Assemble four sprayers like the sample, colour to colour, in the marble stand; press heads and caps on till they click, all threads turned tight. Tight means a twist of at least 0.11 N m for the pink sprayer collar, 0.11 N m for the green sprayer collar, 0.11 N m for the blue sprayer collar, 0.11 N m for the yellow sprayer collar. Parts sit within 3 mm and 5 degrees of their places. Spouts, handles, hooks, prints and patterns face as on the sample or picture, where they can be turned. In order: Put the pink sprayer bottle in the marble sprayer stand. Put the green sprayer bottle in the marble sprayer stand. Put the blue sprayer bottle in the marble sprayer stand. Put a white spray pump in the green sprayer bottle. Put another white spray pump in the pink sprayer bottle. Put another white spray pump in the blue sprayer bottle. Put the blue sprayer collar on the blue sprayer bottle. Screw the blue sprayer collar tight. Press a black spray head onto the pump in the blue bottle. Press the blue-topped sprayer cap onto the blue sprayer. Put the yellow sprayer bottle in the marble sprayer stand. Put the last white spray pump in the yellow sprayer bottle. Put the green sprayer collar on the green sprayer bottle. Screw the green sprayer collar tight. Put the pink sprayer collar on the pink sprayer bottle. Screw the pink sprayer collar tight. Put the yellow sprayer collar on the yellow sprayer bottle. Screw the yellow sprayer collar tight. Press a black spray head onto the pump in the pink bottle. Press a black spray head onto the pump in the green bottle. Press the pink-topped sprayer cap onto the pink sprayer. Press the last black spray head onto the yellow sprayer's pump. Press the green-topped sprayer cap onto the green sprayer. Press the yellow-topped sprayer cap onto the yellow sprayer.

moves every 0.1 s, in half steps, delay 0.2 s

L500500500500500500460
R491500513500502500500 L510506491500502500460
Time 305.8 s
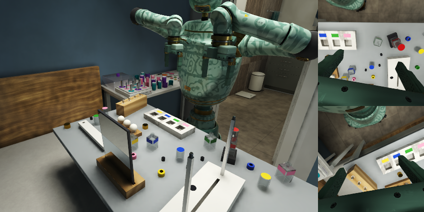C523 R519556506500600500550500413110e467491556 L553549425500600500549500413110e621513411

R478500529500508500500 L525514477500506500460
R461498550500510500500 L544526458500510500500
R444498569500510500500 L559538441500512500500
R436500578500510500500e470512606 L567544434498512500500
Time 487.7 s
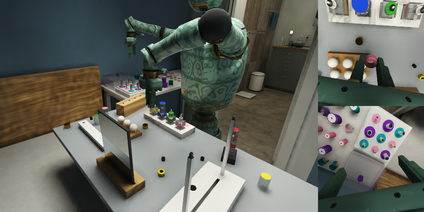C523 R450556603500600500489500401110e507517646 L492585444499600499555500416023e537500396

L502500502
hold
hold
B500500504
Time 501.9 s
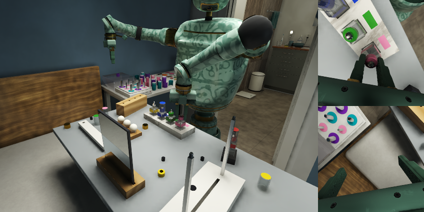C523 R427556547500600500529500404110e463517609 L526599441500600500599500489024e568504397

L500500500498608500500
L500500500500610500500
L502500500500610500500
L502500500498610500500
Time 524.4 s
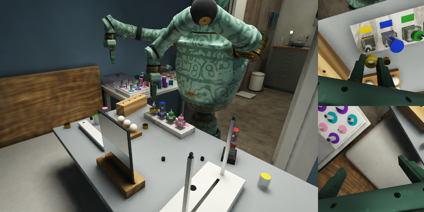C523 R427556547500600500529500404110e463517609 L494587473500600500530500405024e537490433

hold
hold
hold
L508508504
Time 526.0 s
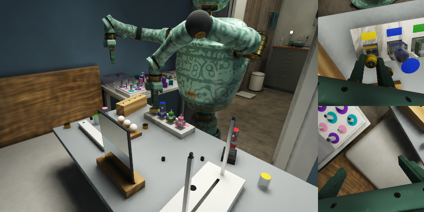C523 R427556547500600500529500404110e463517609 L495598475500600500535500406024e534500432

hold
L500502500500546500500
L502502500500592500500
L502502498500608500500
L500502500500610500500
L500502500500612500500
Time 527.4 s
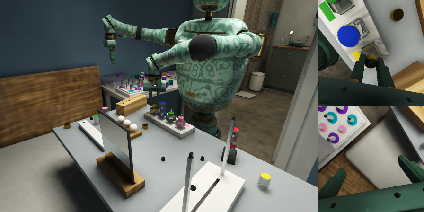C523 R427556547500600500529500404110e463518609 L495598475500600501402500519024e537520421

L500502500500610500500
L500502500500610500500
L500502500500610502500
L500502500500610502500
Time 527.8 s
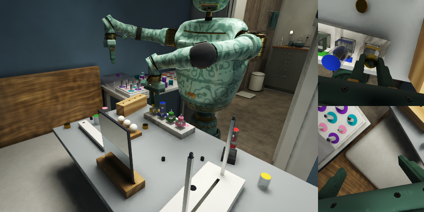C523 R427556547500600500529500404110e463518609 L495598475501600500448500585024e538527420

L500502500500612500500
L500502500500610500500
L500502500500608500500
L500502500500596500500
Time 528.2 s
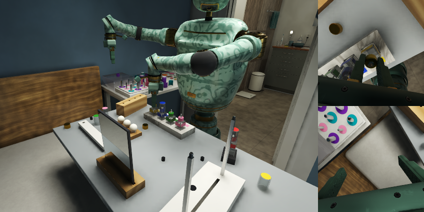C523 R427556547500600500529500404110e463518609 L495598475501600500518500598024e539531420

L500502500500576502500
L500502500500544502500
hold
L500502500500504500500
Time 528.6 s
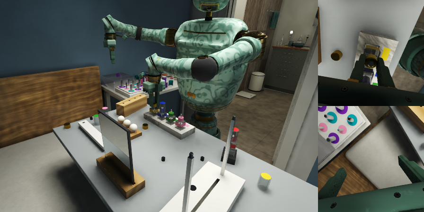C523 R427556547500600500529500404110e463518609 L495598475501600500578500563024e540537420

hold
hold
L500500500
hold
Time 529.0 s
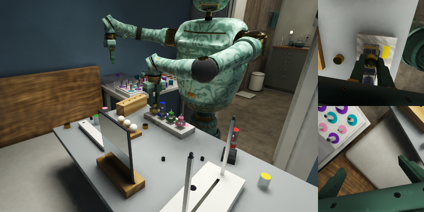C523 R427556547500600500529500404110e463518609 L495598475501600500582499557024e541537420

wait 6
L500500500500500500512
hold
hold
L502500500500470502500
L502500500500426502500
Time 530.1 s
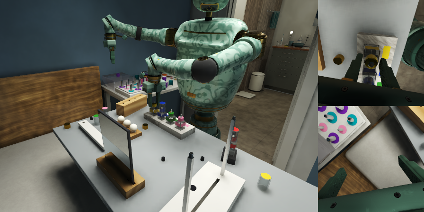C523 R427556547500600500529500404110e463518609 L495599475501600500582499557036e541537420

L502500500500400500500
L500500502500392500500
L500500502500392500500
L500500500500392500500
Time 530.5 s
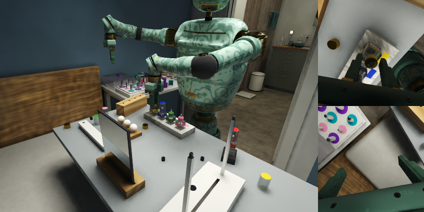C523 R427556547500600500529500404110e463518609 L495599475500600500528500596036e540532420

L500498500500392500500
L502498500500392500500
L502498502500392500500
L500500502502390502500
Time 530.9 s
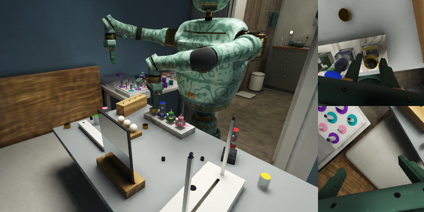C523 R427556547500600500529500404110e463518609 L495599475501600500458500591036e539528420

L500500500500390502500
L502498498500392500500
L502498500502392500500
L500500502502392500500
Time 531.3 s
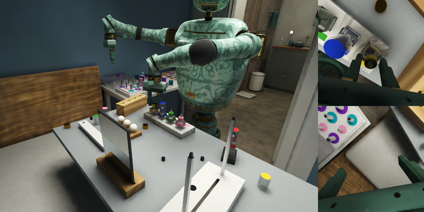C523 R427556547500600500529500404110e463518609 L495599475500600500404500529036e537522421

L500500500500392500500
L500498500500392500500
L502498500500392500500
L502498500500392500500e493464518
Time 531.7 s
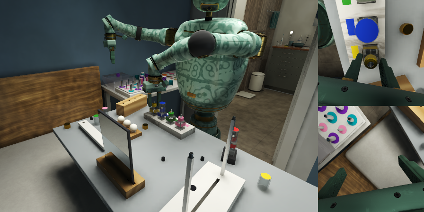C523 R427556547500600500529500404110e463518609 L495599475500600500420500440036e536513423

L500498500502392500500
L500498500502392500500
L502498500500392500500
L502500500500392500500
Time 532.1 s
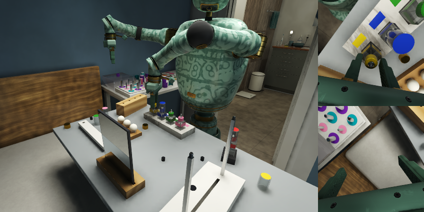C523 R427556547500600500529500404110e463518609 L495599475500600500490500401036e535506427

L502500500500392500500e497480516
L500498500500392502500e500496502
L500498500500392502500e500496502
L502500500502394500500e498498504
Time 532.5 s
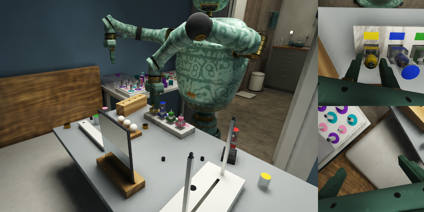C523 R427556547500600500529500404110e463517609 L495599475500600499567500426036e534502431

L500500500502420500500
L502500500500464500500
hold
hold
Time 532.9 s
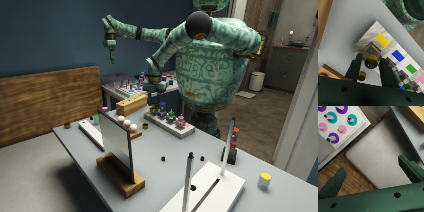C523 R427556547500600500529500404110e463518609 L495599475500600500596500473036e534501432

L500498500500502500464
hold
hold
hold
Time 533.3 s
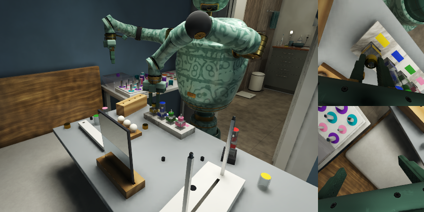C523 R427556547500600500529500404110e463517609 L495599475500600499596499473024e533500432

hold
L500500500500528500500
L500500500500574500500
L500500500500602500500
L500500500500608500500
L500500500500608500500
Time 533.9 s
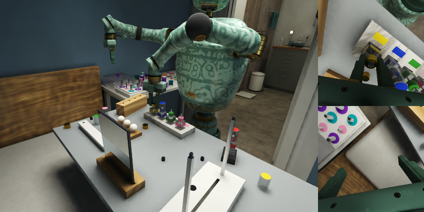C523 R427556547500600500529500404110e463517609 L495599475500600499586499449024e534503430

L500500500500610502500
L500500500500608500500
L500500500498608500500
L500500500500608500500
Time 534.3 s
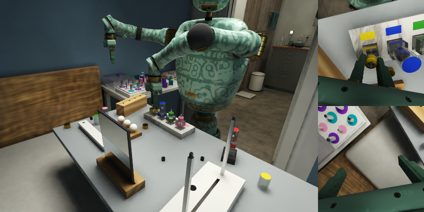C523 R427556547500600500529500404110e463517609 L495599475500600500520500402024e535511425

L500500500500610500500
L500500500500610500500
L500500500498610502500
L500500500498610502500
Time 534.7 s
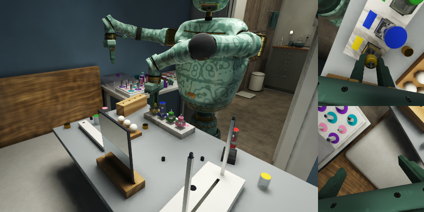C523 R427556547500600500529500404110e463517609 L495599475500600501441501420024e537518422

L502500500498608500500
L500500500500608500500
L500500500500608500500
L502500500498608500500
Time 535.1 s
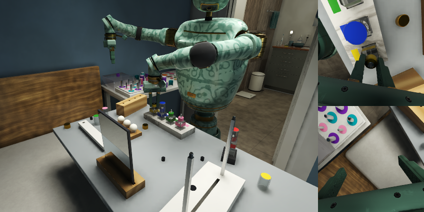C523 R427556547500600500529500404110e463517609 L495599475500600501400500501024e539526420

L502500500498610502500
L500500500500610500500
L500500500500610500500
L500500500500610500500
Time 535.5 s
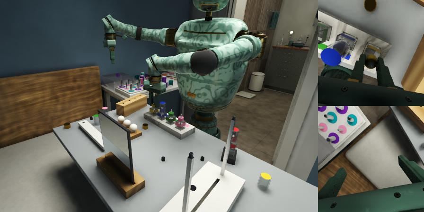C523 R427556547500600500529500404110e463517609 L495599475500600500426500567024e539531419

L502500500500608500500
L502500500500608502500
L500500500500608502500
L500500500500608500500
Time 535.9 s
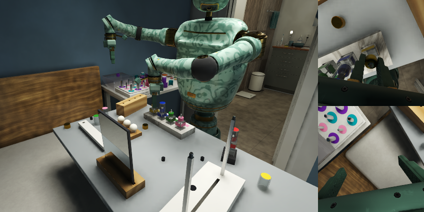C523 R427556547500600500529500404110e463517609 L495599475501600500510500599024e541538420

L500500500498604500500
L500500500500576500500
L500500500500534500500
hold
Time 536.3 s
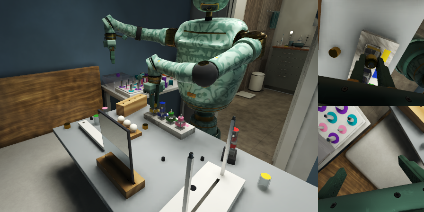C523 R427556547500600500529500404110e463517609 L495599475501600500578500563024e542542420

hold
L502500500500500502512
hold
hold
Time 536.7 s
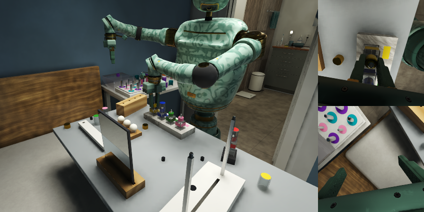C523 R427556547500600500529500404110e463517609 L495599475501600500582499557024e542542421

L500498502
L500498502500488500500
L500498500500448500500e498494500
L502500500500410500500
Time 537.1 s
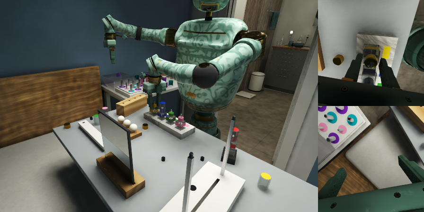C523 R427556547500600500529500404110e463517609 L495599475500600500582500557036e542542420

L502500502500396500500
L500498500500394500500
L500500500502392500500
L500500500502392500500
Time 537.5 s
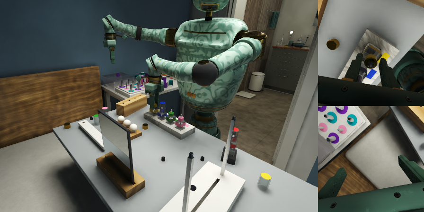C523 R427556547500600500529500404110e463517609 L495599475501600500529500596036e541538420

L500498500500392500500
L502498500500392500500
L502498500500392500500
L500498500500392500500
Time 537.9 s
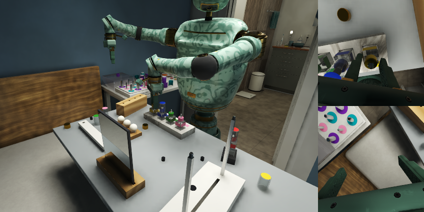C523 R427556547500600500529500404110e463517609 L495600475501600501458500591036e540534420

L500500500500392500500
L500500500500392500500
L500498500500392500500
L502498500500392500500
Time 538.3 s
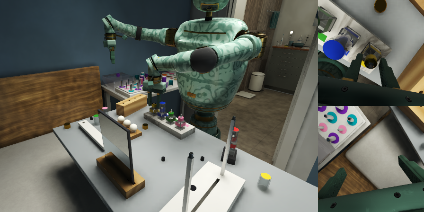C523 R427556547500600500529500404110e463517609 L495600475500600500402500521036e538526420

L502498500502394502500
L500498502502392502500
L500500500500392500500
L500500500500392498500
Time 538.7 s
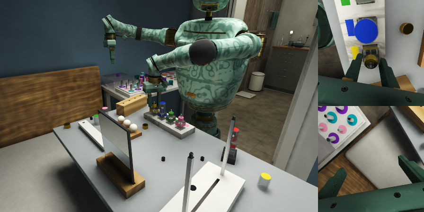C523 R427556547500600500529500404110e463517609 L495599475499600501419500442036e537519421

L500498500502394500500
L502498500502392502500
L502498500500392500500
L502498502500392500500
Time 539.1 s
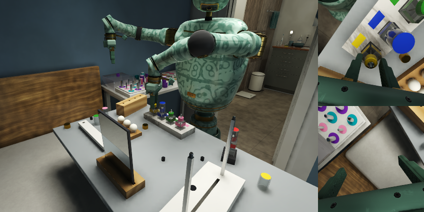C523 R427556547500600500529500404110e463517609 L495599475499600500487500401036e536513424

L500500502502394500500
L500500500502392500500
L502498498500392500500
L502498500500404500500
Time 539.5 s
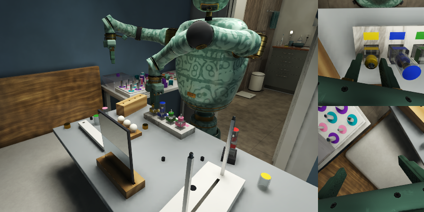C523 R427556547500600500529500404110e463517609 L495600475500600500556500417036e534507427

L500498502500442500500
hold
hold
L502500498500500500464
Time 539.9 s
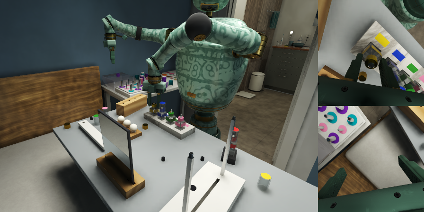C523 R427556547500600500529500404110e463517609 L495599475500600499596499471036e533501432

hold
hold
hold
hold
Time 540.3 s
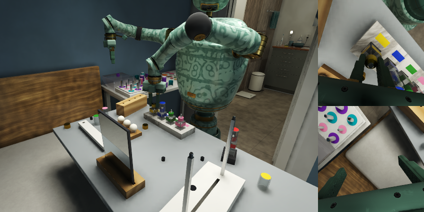C523 R427556547500600500529500404110e463517609 L495599475500600499596499471024e533501432

L502500500500530500500
L502500502500574500500
L500500502500602500500
L500500500500608500500
L500500500500608500500
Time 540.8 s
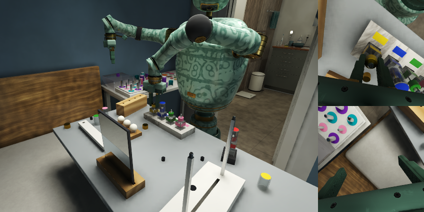C523 R427556547500600500529500404110e463517609 L495599475500600499579500438024e534506428

L502500500500608500500
L502500500500610500500
L500500500498608500500
L500500500498610500500
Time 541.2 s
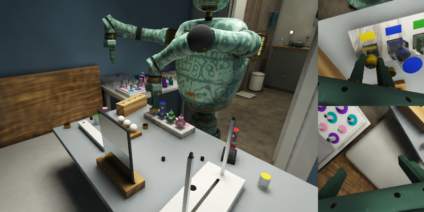C523 R427556547500600500529500404110e463517609 L495599475500600500517500401024e535512424

L500500500500610500500
L500500500500608500500
L500500500498608500500
L502500500498610500500
